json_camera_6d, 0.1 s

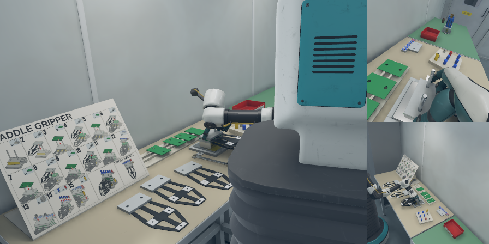R 118 44 1308, -24 80 55, 65 -29 70, 58, tips 15 -4 125, 15 95 125, 6 45 63, -10 43 56, -22 42 51. Base. Camera 1394, -7 -94 -33
{"arm": {"position": [0.118, 0.044, 1.308], "rotation": [-0.716, -0.534, 0.450, 0.654, -0.287, 0.700], "gripper": 0.058, "thumb": [0.015, -0.004, 0.125], "index": [0.015, 0.095, 0.125], "middle": [0.006, 0.045, 0.063], "ring": [-0.010, 0.043, 0.056], "little": [-0.022, 0.042, 0.051]}, "base": [0.000, 0.000, 0.000]}

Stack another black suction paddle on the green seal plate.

{"arm": {"position": [0.117, 0.043, 1.307], "rotation": [-0.716, -0.533, 0.451, 0.655, -0.286, 0.700], "gripper": 0.045, "thumb": [0.015, 0.000, 0.125], "index": [0.015, 0.091, 0.126], "middle": [0.006, 0.045, 0.063], "ring": [-0.010, 0.042, 0.056], "little": [-0.021, 0.041, 0.051]}, "base": [0.000, 0.000, -0.001]}
